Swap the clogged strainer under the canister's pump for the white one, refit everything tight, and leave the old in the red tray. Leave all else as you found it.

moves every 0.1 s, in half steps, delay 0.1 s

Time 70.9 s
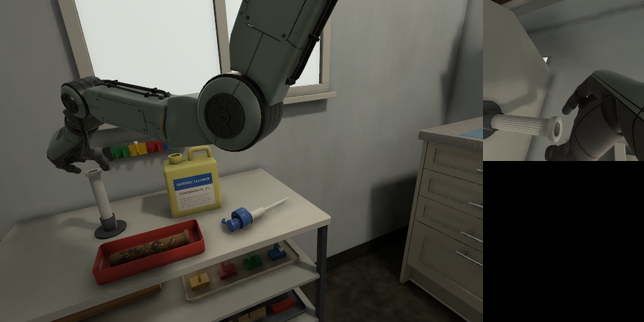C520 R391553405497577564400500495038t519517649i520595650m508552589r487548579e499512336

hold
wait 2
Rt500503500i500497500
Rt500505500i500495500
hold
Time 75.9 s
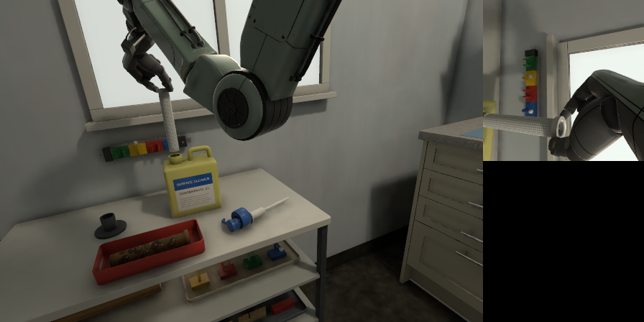C520 R442504431531577556413500549019t519529649i520582650m508553576r487551567e504511345

R501520498
R500516500499500502500
R500512500
R500508500
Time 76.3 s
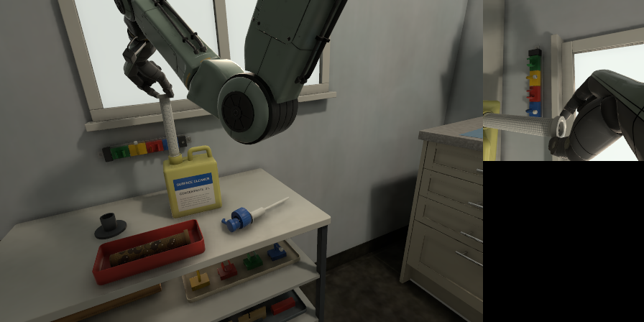C520 R442508430531577556413499549019t519529649i520582650m508553576r487551567e506513343

hold
hold
hold
R500508500
R500520500
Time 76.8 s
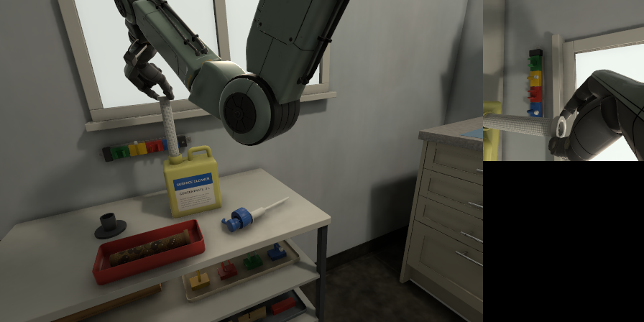C520 R442509430530577556413499549019t519529649i520582650m508553576r487551567e506513343

R500540500
R500556500
R500572500500500500500
R500580500
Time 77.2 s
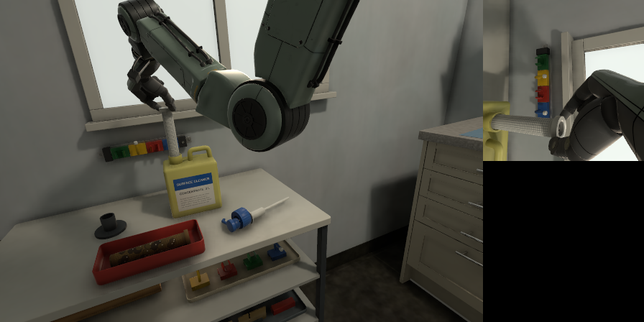C520 R442521430531577556413500549019t519529649i520582650m508553576r487551567e511516340

R500582500
R502582501
R503580499
R501572498
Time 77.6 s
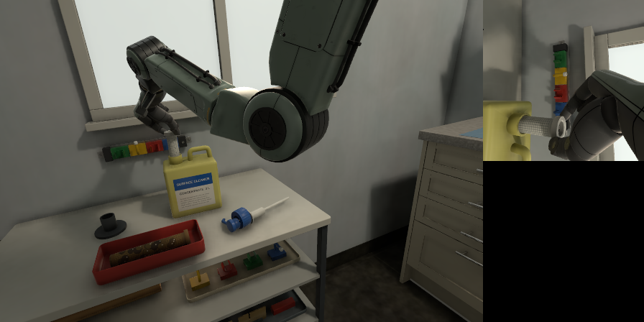C520 R442537431531577556413500549019t519529649i520582650m508553576r487551567e515518336

R500556500
R500540500
R500528500
R500522500
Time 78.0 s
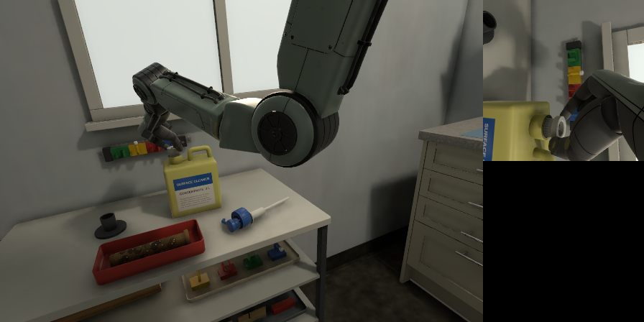C520 R442550430531577556413500549019t519529649i520582650m508553576r487551567e518519334

R500516500
R500512500
hold
hold
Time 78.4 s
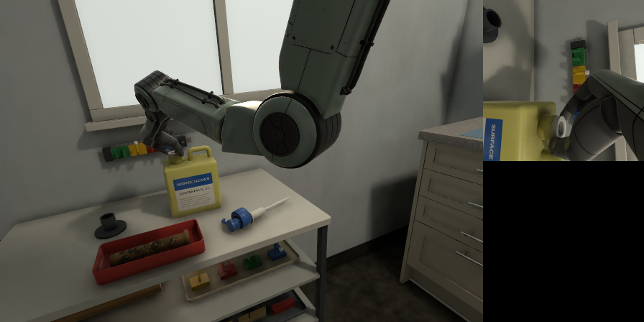C520 R442552430531577556413499549019t519529649i520582650m508553576r487551567e518519334

Rt502514497i502486497r500501500
R500502500503500499500t501505499i501495499
Rt500499500i500501500r500499500
Rr500499500
Rt500499500
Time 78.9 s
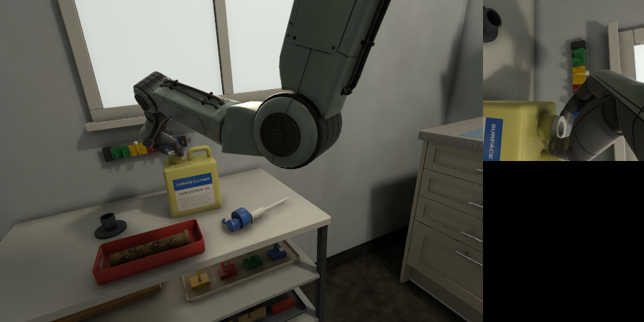C520 R442552430531576557413499549021t519528649i520583650m508553576r487551567e518519333

R500498500t500499500i500500499
R501492498498500499500t500497500i500502500
R498484495497500501500t500493500i500507500m500499504r500499503
R494468492t500491500i499510500m500500507r500499506
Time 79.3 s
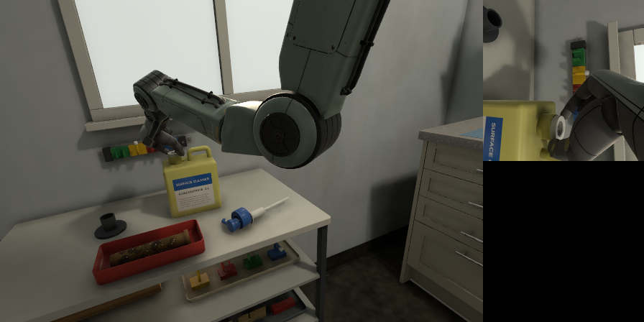C520 R442551430531577556413500549027t519524649i520587650m508553577r487550568e518519333

R491456488m500500507r500498507
R492450487i500504500m500500507r500499507
R492452487m500499506r500500506
R495464490r500500504
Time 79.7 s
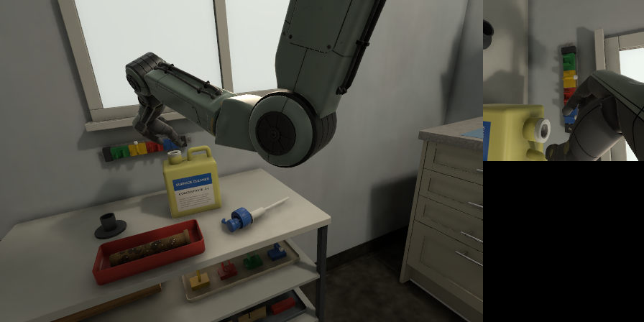C520 R440542427531577556413499549037t519518649i519594650m508553586r487548576e517519334

R498478495
R499490497
Rm499501501
hold
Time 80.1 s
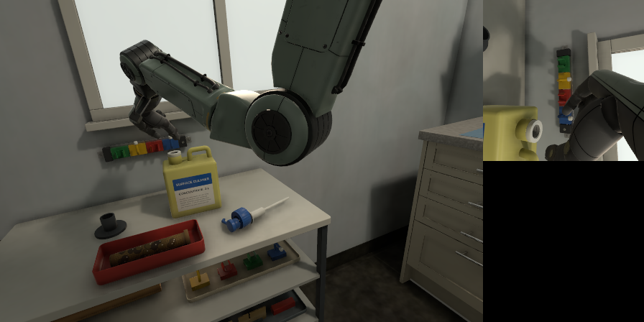C520 R440538426531577556413499549037t519517649i520595650m508552589r487548579e516518334

hold
Rt500499500i500502501m500500501
Rt500493501i502509502m500501512
Rt500482501i503518501m499512537
Rt500475499i509523499m499546554
Rt500478497i507520497m501562543
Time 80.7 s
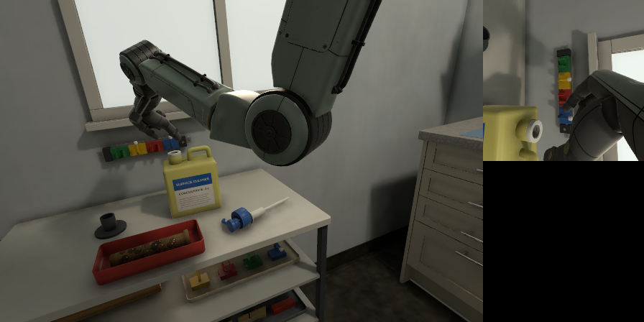C520 R440538426531577556413500549052t519509650i521605652m507554608r487548579e515518334

Rt500487498i507511498m502554519
Rm502531502
hold
hold
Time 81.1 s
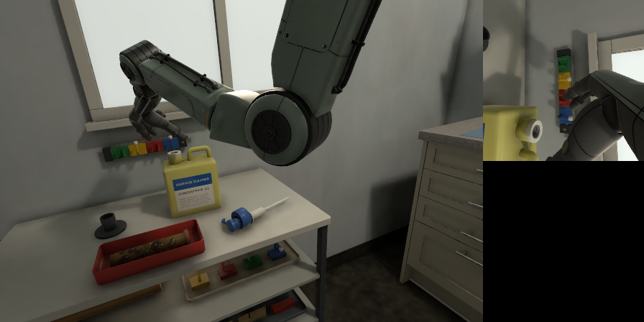C520 R440538426531577556413500549116t519487647i531625649m508621650r487548579e515518334

R503502491500502500500t500503501i500494501m500495500
R511506481503504499500t500507501i500491500m500490500
R521514465506506496500t500510501i500489500m500488500
R531520448508510494500t500510500i500490500m500489500
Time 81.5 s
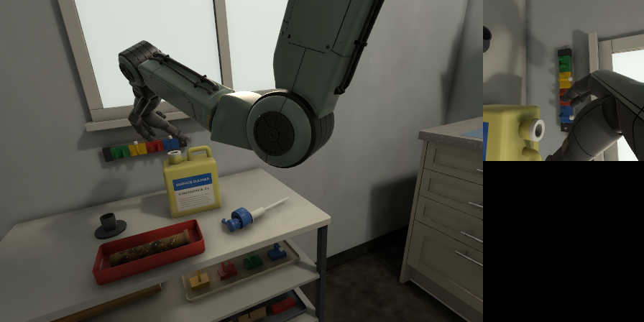C520 R441538424532577556413499550110t519490648i531619650m508620650r487548579e517519333

R546532431511516493500t500510500i500490500m500490500
R558544425514518490500t500510500i500490500m500490500
R566558428515520488500t500510500i500495500m500495500
R572568436513522488500t500505500i500496500m500495500
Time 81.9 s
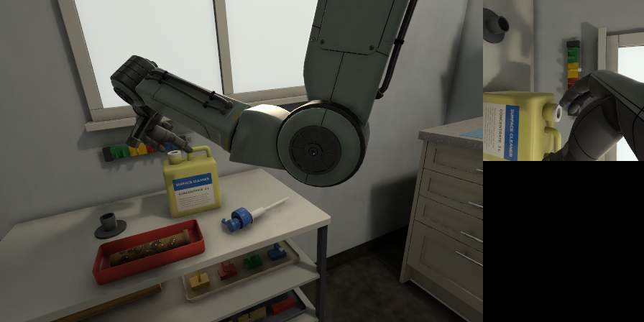C520 R452546409543569558420499560080t519505649i531604650m508604650r487548579e530523320

R574578448514522486500t500504500
R576582455512520485500i500497500m500498500
R574582460511518487500t501509500i500495500m500496500r500501498
R570580465511516487500t500501500i500499500m500500501r500500501
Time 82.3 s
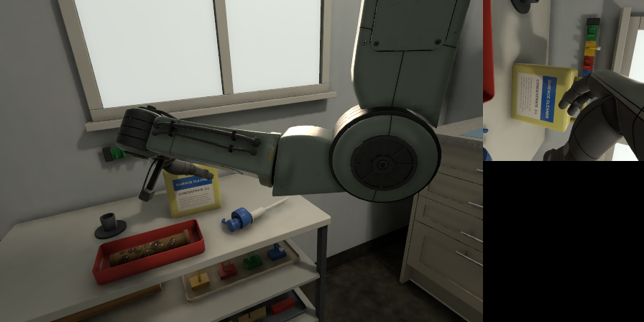C520 R467561398557559557429500570072t519510649i531601650m508601650r487548579e539524315

R557572476508512488500i500501500m500501500r500500501
R545560486505510493500
R527542497501506496500
R514528503
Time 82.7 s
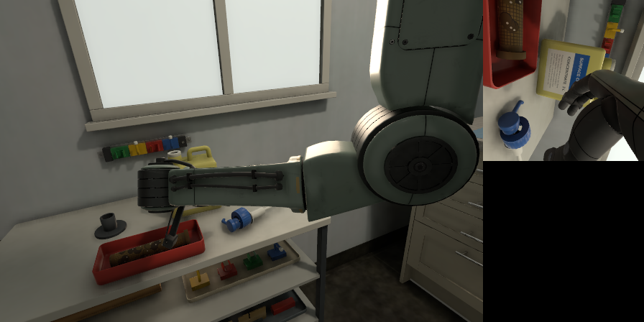C520 R482577392567550555437500577070t519512649i531600650m508601650r487548580e544524314

R506512502
R502502501
hold
hold
